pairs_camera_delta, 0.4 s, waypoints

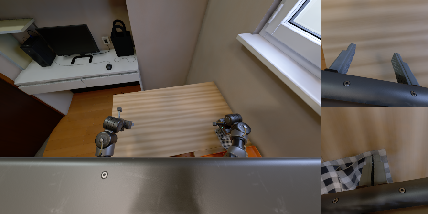R 459 195 849, 1 56 83, -19 -81 55, 2. L -233 114 751, 3 13 99, 98 17 -5, 70. Base. Head 0 58. Camera 844, 0 -53 -85

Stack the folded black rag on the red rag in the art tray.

R: position x=-1 y=-3 z=+2 rotation rx=+0.0 ry=-0.3 rz=-0.4 grip=+13 | L: position x=+0 y=+0 z=+0 | base forward=+0 left=+0 turn_left=+0.0
